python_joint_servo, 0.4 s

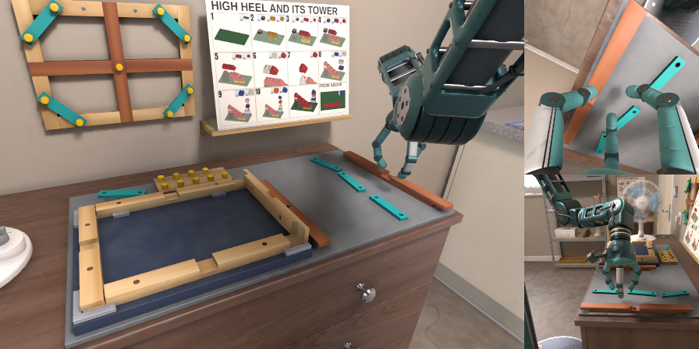R joints 61 30 71 -32 -78 -125, 278 -469 71, 0 1 -100, 43 90 1, 50, tips 0 -33 152, 29 17 152, -29 17 152. Torso joints 807. Base. Camera 102 296 386, 55 -71 -44, -78 -62 3
arm.servo_j([1.059, 0.530, 1.241, -0.559, -1.365, -2.187])
arm.gripper.move(0.050)
arm.move_thumb(0.000, -0.033, 0.152)
arm.move_index(0.029, 0.017, 0.152)
arm.move_middle(-0.029, 0.017, 0.152)
torso.move(0.807)
base.move(0.000, 0.000, 0.000)

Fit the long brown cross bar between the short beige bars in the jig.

arm.servo_j([1.102, 0.561, 1.107, -0.558, -1.243, -2.171])
arm.move_index(0.029, 0.017, 0.153)
arm.move_middle(-0.029, 0.016, 0.152)
